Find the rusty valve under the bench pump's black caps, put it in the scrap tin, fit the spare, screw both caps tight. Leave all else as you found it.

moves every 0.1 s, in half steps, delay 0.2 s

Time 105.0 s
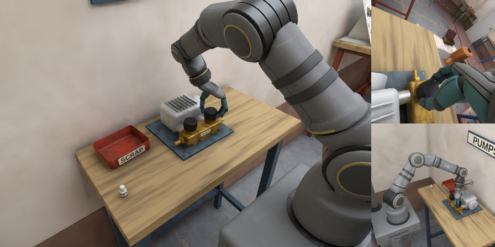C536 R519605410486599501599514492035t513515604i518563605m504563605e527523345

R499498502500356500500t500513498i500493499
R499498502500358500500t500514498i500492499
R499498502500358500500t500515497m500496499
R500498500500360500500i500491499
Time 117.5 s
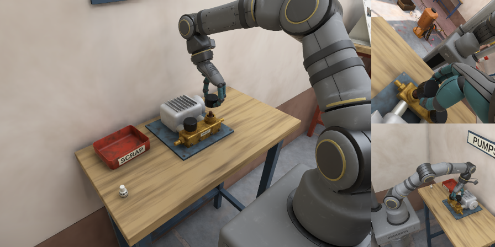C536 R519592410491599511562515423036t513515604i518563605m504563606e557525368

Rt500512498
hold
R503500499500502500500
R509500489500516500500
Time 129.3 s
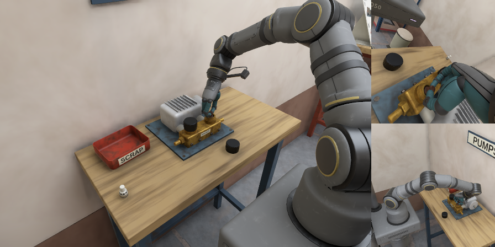C536 R518608410498600496444495417003t514527591i516547592m505538553e566531373

R500468500
R500460500
R501456498
R501454498
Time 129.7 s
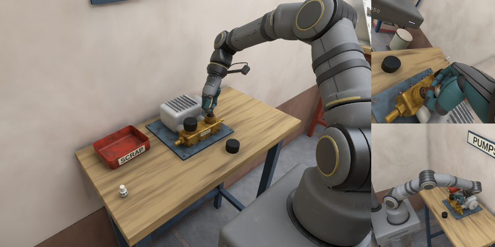C536 R518604410497600496444495417003t514527591i516546592m505538553e566529372

R500466500
hold
R500498500
hold
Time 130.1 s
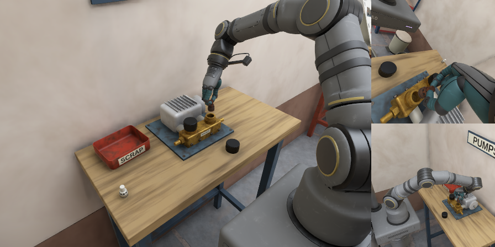C536 R518597410497600496444495417003t514527591i516546592m505538553e566527370

hold
R502500501
hold
R500496500t502517490i503485489
R494482499500504500500t502514492i503487491
R484468496500508500500t501512493i502489492
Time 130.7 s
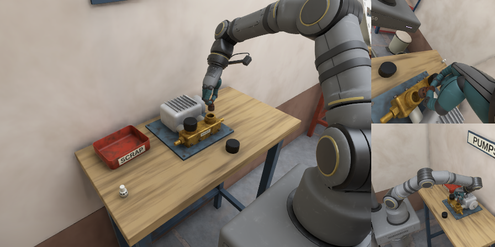C536 R518597410497600496444495417003t514527591i516546592m505538553e566527370

R457468487500512500500t501511494i502490493
R426480476500512500500t501510495i502491494
R396492468500514500500t501509495
R382496465500514500500t501508496i501492495
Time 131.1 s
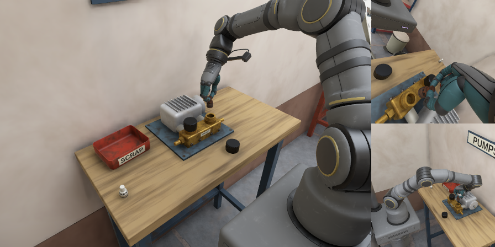C536 R515593409497600496441495419003t514527590i516547592m505538553e566525369

R376498464500516500500
R375498461501518503500
R373500460501518503500
R373500460501518503500t501508497
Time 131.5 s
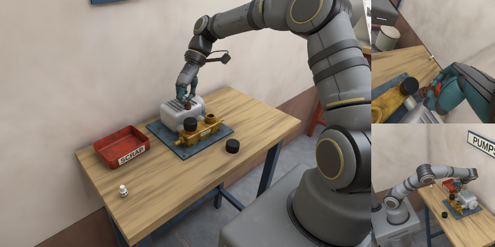C536 R496592403497600496435495424003t514527590i515547592m505538553e559525368

R372500462500516500500i501493496
R374502463500516500500
R380514464500516500500
R392528468501518503500
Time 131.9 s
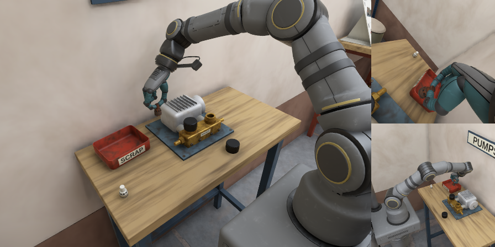C536 R474593396497600497427495432003t514527590i515547592m505538553e549527367

R417548476501516503500
R443560483501516503500
R470566492500514500500
R488560498500512500500
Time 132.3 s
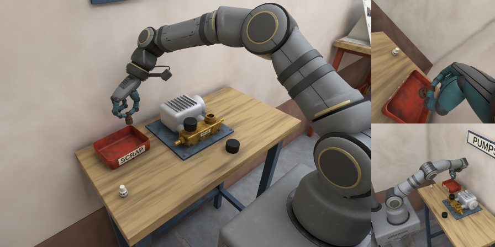C536 R455597390496600497421495439003t514527590i515547592m505538553e538533367

R498540499500508500500
hold
R502504501
hold
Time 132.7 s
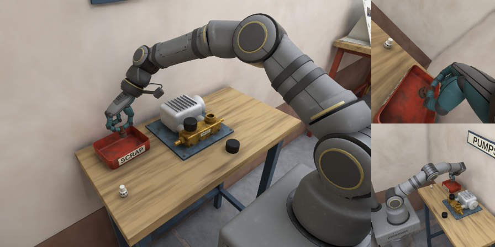C536 R451607389496600497417495445003t514527590i515547592m505538553e536537367

hold
R500512500
R500528500
R500542500t501507497
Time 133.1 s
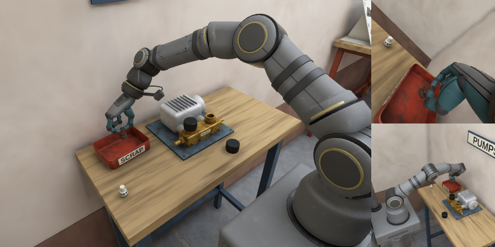C536 R451608389496600497416495445003t514527590i515547592m505538553e536537368

R502546501
R502542501
R502538501
R500528500
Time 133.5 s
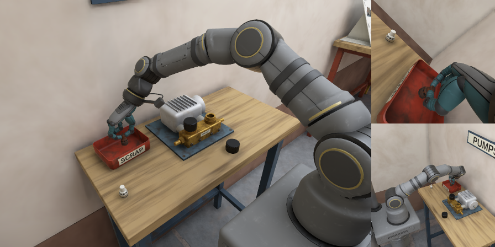C536 R451615389496600497416495445003t514527590i515547592m505538553e535540369

R500522500
hold
hold
hold
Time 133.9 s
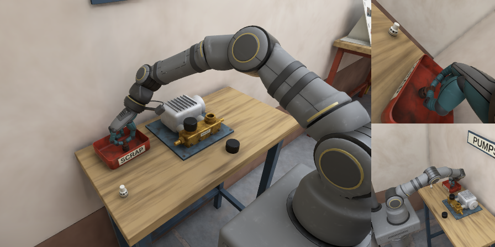C536 R451620389496600497416495445003t514527590i515547592m505538553e534543370

hold
hold
Rt501504498i501496498
Rt500501500i500499500
Rt500499500i500501500
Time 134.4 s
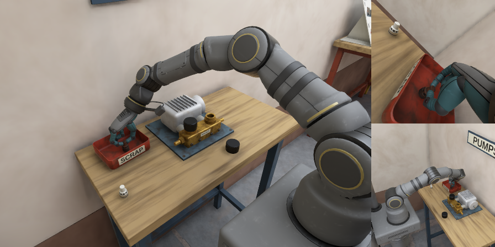C536 R451620389496600497416495445003t514527590i515547592m505538553e534543370

Rt500498500i500502500
Rt500497500i500503500
Rt500497500i500503500
Rt500495500i499507500m500499503
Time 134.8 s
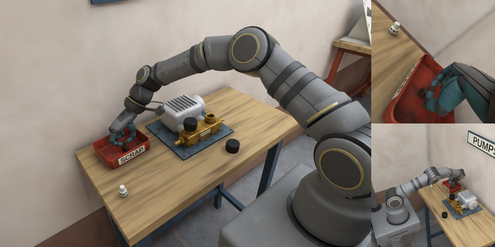C536 R451620389496600497416495445006t514525590i515548592m505538553e534543370

Rt500498500m500500505
Rt500501500m500500505
Rm500500505
Rm500499504
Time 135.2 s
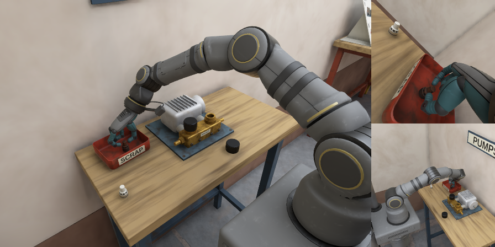C536 R451620389496600497416495445013t514521590i515555592m505537556e534543370

Rm500499504
R502498501
hold
R502488501
R502474501500498500500
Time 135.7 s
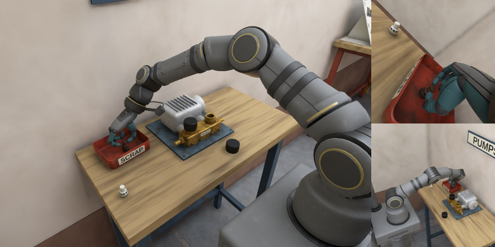C536 R451620389496600497416495445011t514523590i514556592m505536562e534543370

R502456492500494500500
R506440478502486501500
R511446449500480500500
R515464417500478500500
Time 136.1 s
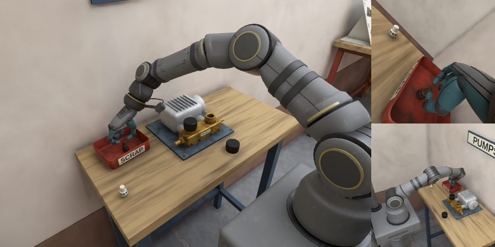C536 R451617389496600497417495444011t514523590i514556592m505536562e535542369

R519486391500476500500
R521498383500474500500
R521502387499474502500
R519504398497474501500
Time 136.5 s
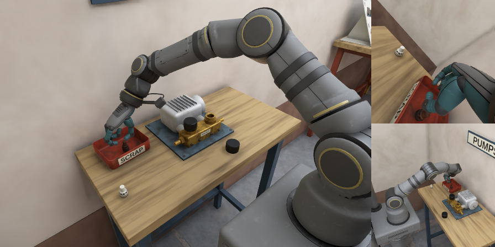C536 R453610377496600497424495435011t514523590i514556592m505536562e537533366

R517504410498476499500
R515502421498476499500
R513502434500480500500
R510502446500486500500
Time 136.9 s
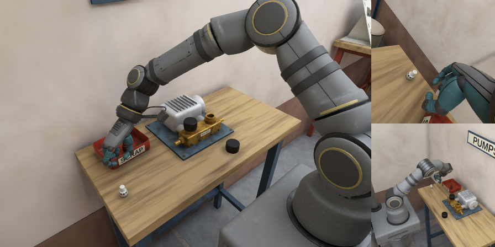C536 R456610358496600496435495424011t514523590i514556592m505536562e539528363

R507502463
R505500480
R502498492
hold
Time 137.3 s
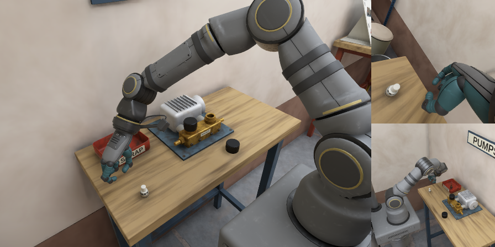C536 R458611348497600496443495418011t514523590i514556592m505536562e539526361

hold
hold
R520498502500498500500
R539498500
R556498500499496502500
